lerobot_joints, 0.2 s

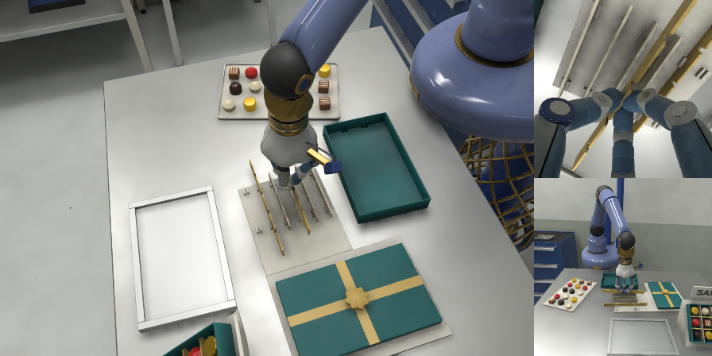R joints -27 42 4 86 -3 52 22, 523 260 962, 1 0 -100, 99 16 1, 0, tips 0 -9 146, 5 4 146, -6 4 146. Torso joints 595. Camera 581 743 1657, -2 -58 -82, -99 12 -6
{"j1.pos": -26.6, "j2.pos": 41.7, "j3.pos": 4.0, "j4.pos": 86.0, "j5.pos": -3.4, "j6.pos": 51.9, "j7.pos": 22.2, "grip.pos": 0, "thumb_x.pos": 0.0, "thumb_y.pos": -9.4, "thumb_z.pos": 146.4, "index_x.pos": 5.2, "index_y.pos": 3.9, "index_z.pos": 146.1, "middle_x.pos": -6.1, "middle_y.pos": 3.8, "middle_z.pos": 146.0, "t1.pos": 595.0}

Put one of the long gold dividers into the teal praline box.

{"j1.pos": -27.9, "j2.pos": 35.5, "j3.pos": 4.0, "j4.pos": 97.9, "j5.pos": -3.3, "j6.pos": 47.1, "j7.pos": 24.4, "grip.pos": 1, "thumb_x.pos": 0.0, "thumb_y.pos": 3.2, "thumb_z.pos": 139.7, "index_x.pos": -10.0, "index_y.pos": -5.8, "index_z.pos": 135.9, "middle_x.pos": 8.0, "middle_y.pos": -4.6, "middle_z.pos": 136.2, "t1.pos": 595.0}
